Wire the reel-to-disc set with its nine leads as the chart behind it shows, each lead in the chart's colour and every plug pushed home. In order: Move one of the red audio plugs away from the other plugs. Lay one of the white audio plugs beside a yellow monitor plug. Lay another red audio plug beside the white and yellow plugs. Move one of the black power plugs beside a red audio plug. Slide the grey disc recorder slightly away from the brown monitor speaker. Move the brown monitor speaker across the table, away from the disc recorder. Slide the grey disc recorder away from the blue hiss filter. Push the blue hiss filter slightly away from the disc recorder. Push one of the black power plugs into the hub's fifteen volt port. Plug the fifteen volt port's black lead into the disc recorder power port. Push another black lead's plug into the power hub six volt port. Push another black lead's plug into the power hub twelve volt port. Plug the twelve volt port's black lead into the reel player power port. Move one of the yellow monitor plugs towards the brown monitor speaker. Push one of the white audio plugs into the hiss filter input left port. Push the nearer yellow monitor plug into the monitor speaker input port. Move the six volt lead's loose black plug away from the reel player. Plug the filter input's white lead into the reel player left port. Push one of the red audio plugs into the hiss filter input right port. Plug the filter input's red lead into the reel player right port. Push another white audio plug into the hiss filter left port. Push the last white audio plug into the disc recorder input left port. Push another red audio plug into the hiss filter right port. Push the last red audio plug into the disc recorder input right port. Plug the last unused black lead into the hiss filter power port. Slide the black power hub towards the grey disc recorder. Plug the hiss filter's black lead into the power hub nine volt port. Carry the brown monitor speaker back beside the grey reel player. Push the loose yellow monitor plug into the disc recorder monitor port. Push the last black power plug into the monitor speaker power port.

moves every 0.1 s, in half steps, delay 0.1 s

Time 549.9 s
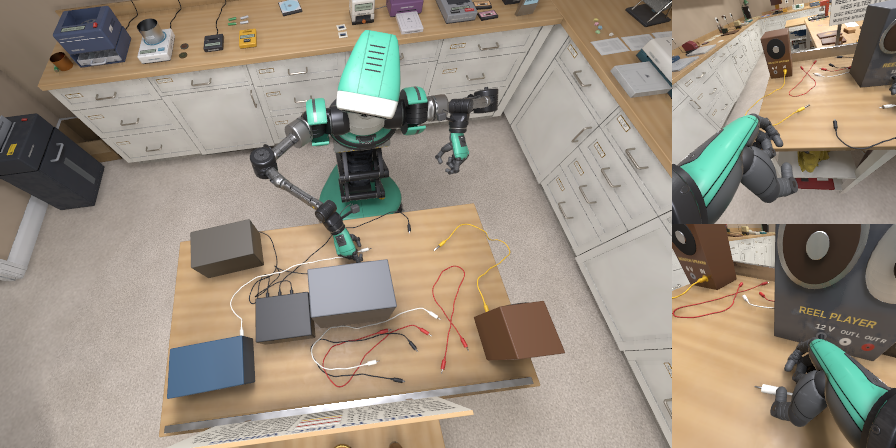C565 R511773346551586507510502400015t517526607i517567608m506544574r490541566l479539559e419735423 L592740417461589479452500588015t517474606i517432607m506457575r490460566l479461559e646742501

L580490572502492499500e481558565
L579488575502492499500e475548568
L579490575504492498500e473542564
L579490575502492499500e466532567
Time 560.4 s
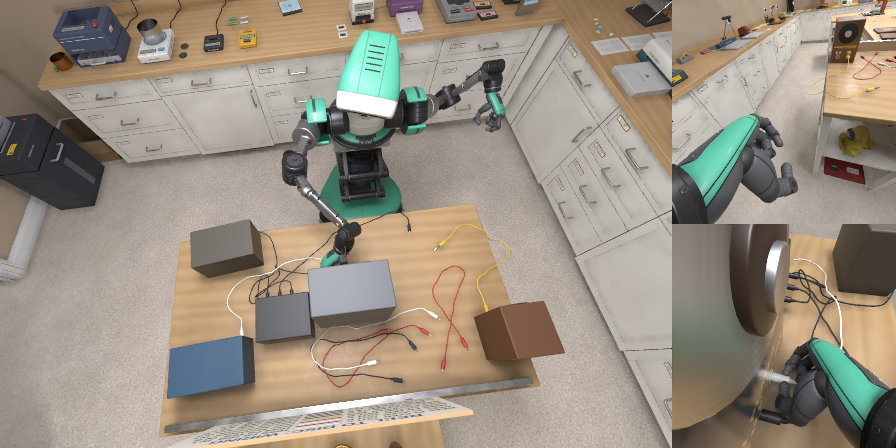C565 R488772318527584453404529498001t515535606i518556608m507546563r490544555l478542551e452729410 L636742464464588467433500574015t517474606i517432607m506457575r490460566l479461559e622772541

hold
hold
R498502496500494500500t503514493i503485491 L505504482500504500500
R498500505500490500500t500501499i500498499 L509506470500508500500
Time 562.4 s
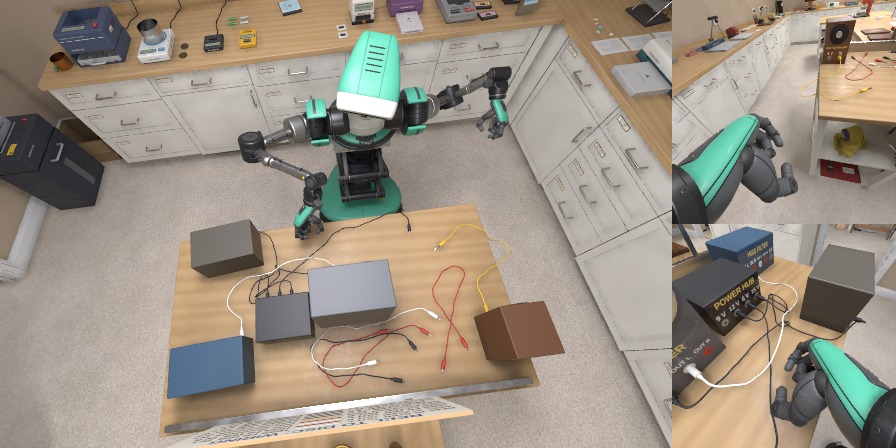C565 R465759358534585461409521465014t517527606i518568608m507543574r490540566l479539560e406727438 L638744457461587470439500579015t517474606i517432607m506457575r490460566l479461559e624770539

R434480588499478507500
R434480588499478507500
R436478587499476507500
R436480589499476507500
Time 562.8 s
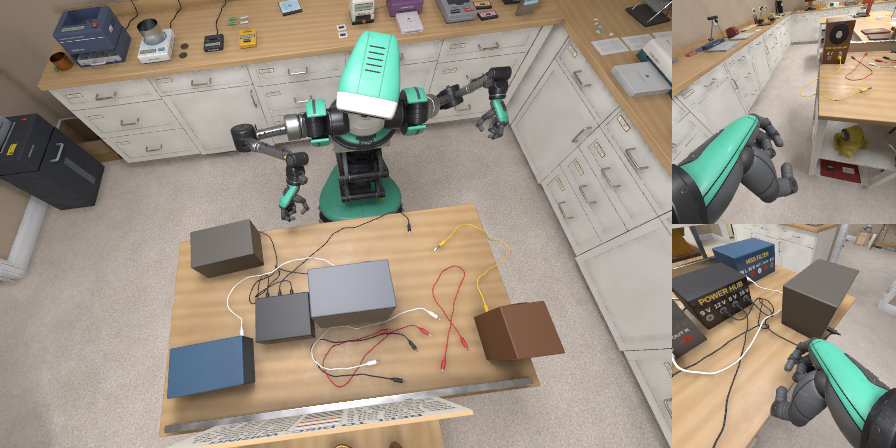C565 R450754379537586465416515449014t517527606i518567608m507543574r490540566l479539560e392740464 L638744457461587470439500579015t517474606i517432607m506457575r490460566l479461559e624770539

R436480589498476505500
R436480587498476505500
R434480588496476506500
R435480590496476506500
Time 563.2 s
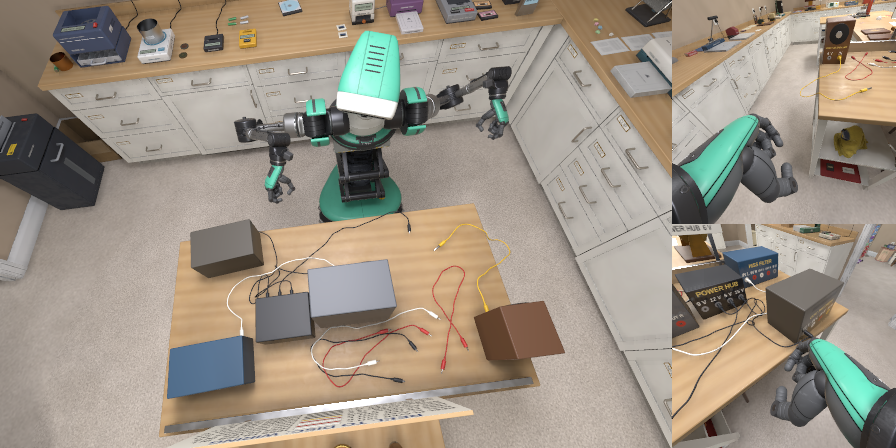C565 R439750395539587469424511436014t517527606i518567608m506543574r490540566l479539560e390750480 L638744457461587470439500579015t517474606i517432607m506457575r490460566l479461559e624770539

R436480589496476506500e526556594
R436480589497476503500e531546587
R435480590497478503500e535540581
R435478590495478504500e537534569
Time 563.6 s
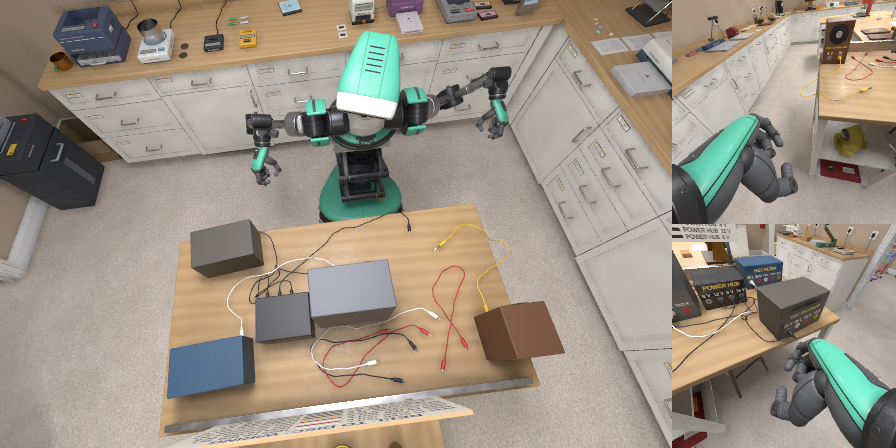C565 R426746413541587473435506424014t517527606i518567608m506543574r490540566l479539560e395763500 L638744457461587470439500579015t517474606i517432607m506457575r490460566l479461559e624770539

R437480586495476504500e532532549
R441482580495478504500e528524540
R454486564497482503500e522508536
R467490545499488503500e514498527
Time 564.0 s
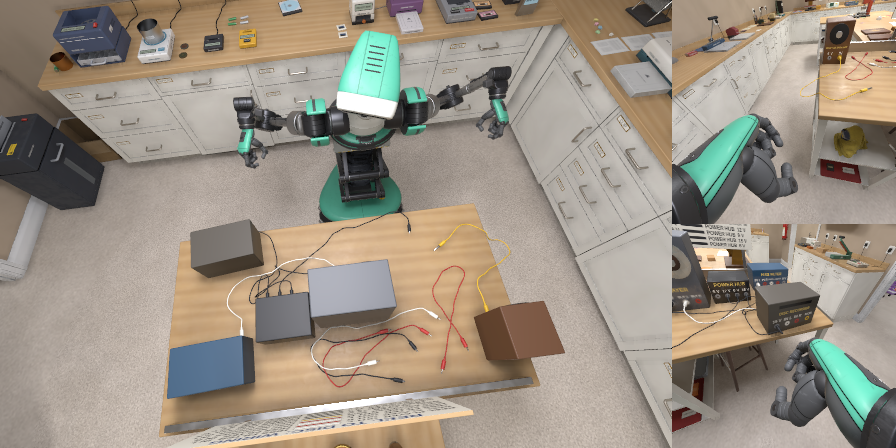C565 R413742431542587476448502415014t517527606i518567608m506543574r490540566l479539560e402770512 L638744457461587470439500579015t517474606i517432607m506457575r490460566l479461559e624770539

R484494522e505500511
R494498507500498500500
R499498498
hold
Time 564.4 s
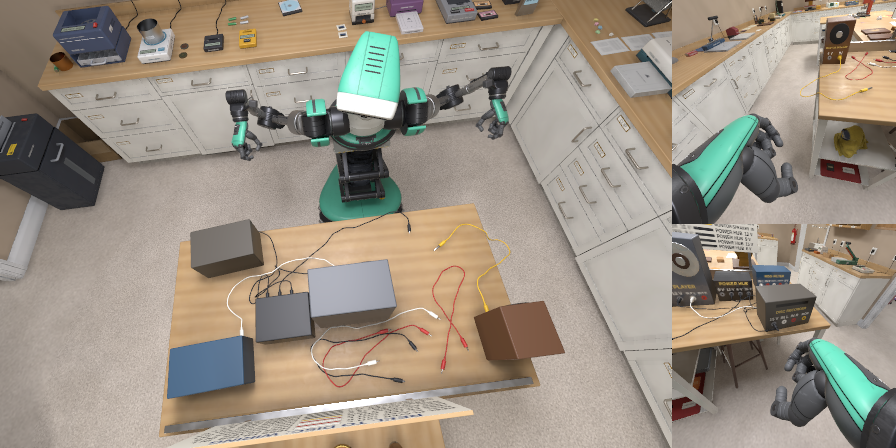C565 R409741437543588477452500412014t517527606i518567608m506543574r490540566l479539560e404770515 L638744457461587470439500579015t517474606i517432607m506457575r490460566l479461559e625770539

hold
B504498500
B511494500
B520489500
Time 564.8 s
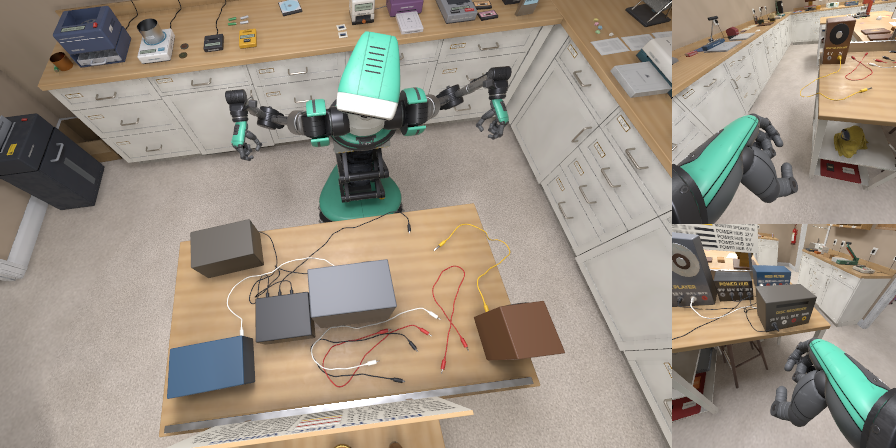C565 R408741437543588477452500412014t517527606i518567608m506543574r490540566l479539560e404770515 L638744457461587470439500579015t517474606i517432607m506457575r490460566l479461559e624770538

B528485500
B535482500
B539479500
B543477500
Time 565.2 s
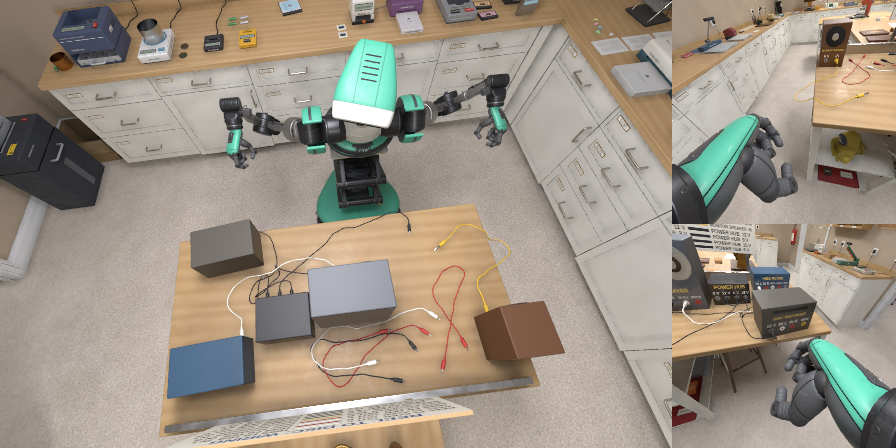C565 R404741425543588477452500412014t517527606i518567608m506543574r490540566l479539560e399770503 L633744445461587470439500579015t517474606i517432607m506457575r490460566l479461559e620770527

B546476500
B547476500
B545476500
B542477501
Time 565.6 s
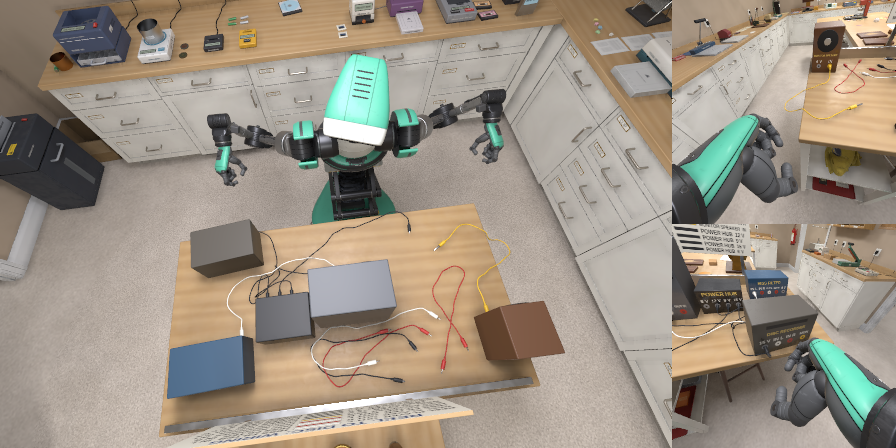C565 R396741405543588477452501412014t517527606i518567608m506543574r490540566l479539560e392770484 L626744425461587470439500579015t517474606i517432607m506457575r490460566l479461559e612770507

B538480501
B532483500
B525487500
B518491500
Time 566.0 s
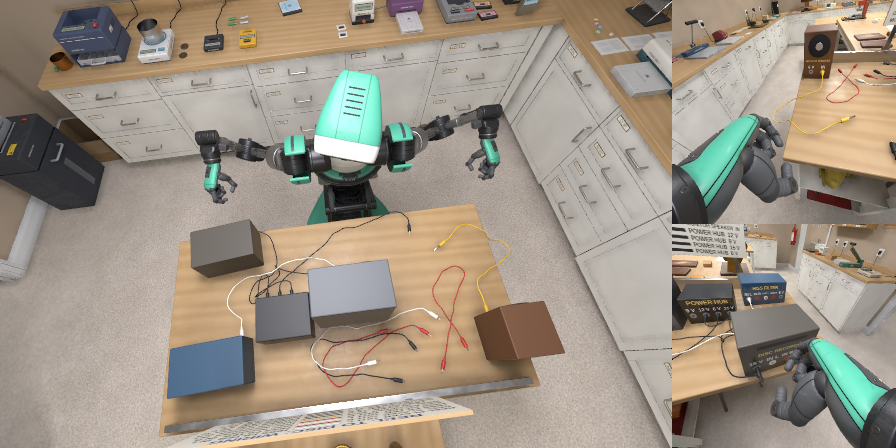C565 R389741388543588478453501412014t517527606i518567608m506543574r490540566l479539560e385770467 L619744408461587470439500579015t517474606i517432607m506457575r490460566l479461559e606770491

B509495500
hold
hold
hold
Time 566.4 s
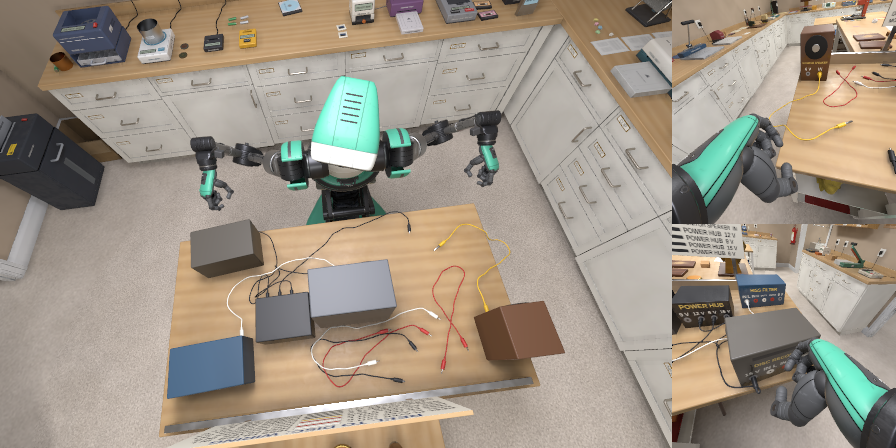C565 R388741383543588478453501412014t517527606i518567608m506543574r490540566l479539560e383770462 L617744403461587470439500579015t517474606i517432607m506457575r490460566l479461559e604770486

hold
hold
hold
hold
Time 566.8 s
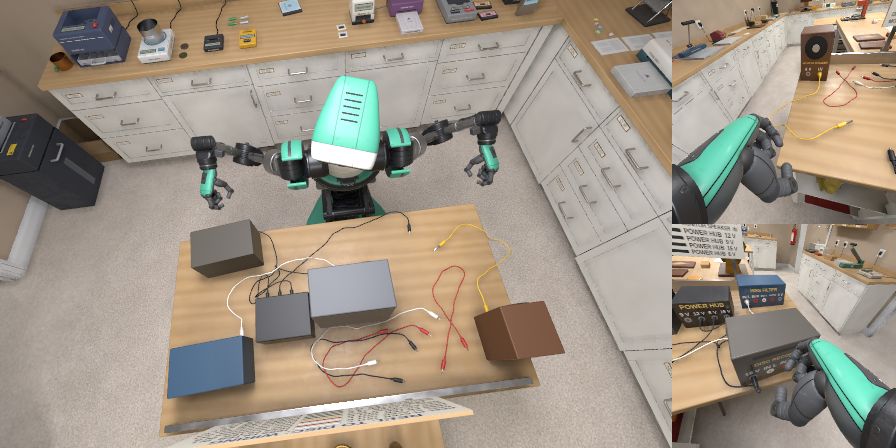C565 R388741383543588478453501412014t517527606i518567608m506543574r490540566l479539560e383770462 L617744404461587470439500579015t517474606i517432607m506457575r490460566l479461559e604770486

L495504485500496500500
L490508463500492500500
L483512436498488501500
L477516414498482501500e524478485
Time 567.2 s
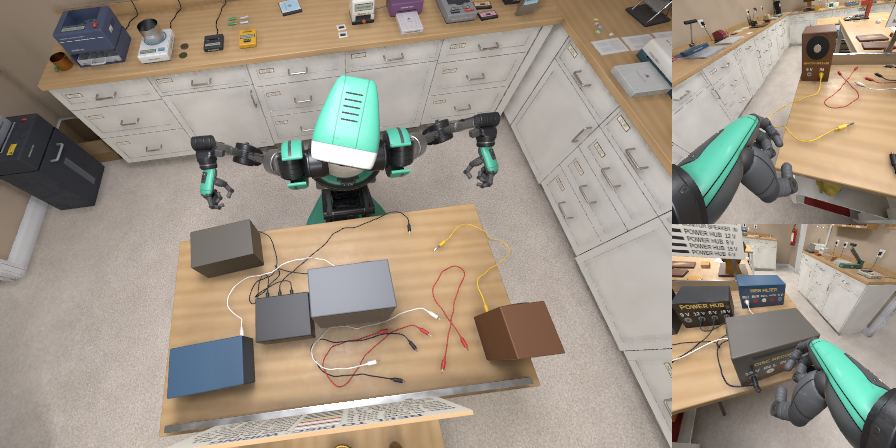C565 R388741383543588477453500412014t517527606i518567608m506543574r490540566l479539560e383770462 L616745400462587469436500577015t517474606i517432607m506457575r490460566l479461559e604769486

L475520402499478503500e534468472
L472522396499478503500e540462467
L472520396496478502500e541456460
L472522396496478502500e544454446
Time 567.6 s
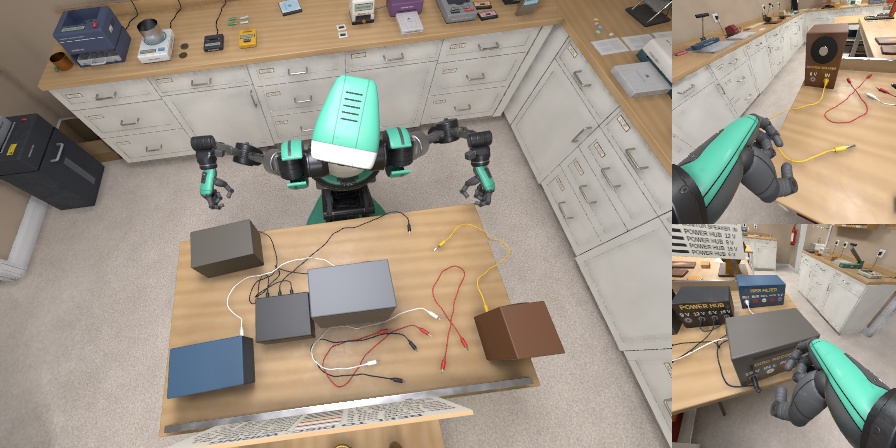C565 R388741383543588477453500412014t517527606i518567608m506543574r490540566l479539560e383769462 L612748381465586464426499568015t517474606i517432607m506457575r490460566l479461560e611762481

L472518396496478502500e549448433
L472522396496476502500e544448417
L474520396496476502500e542452405
L473520394496476502500
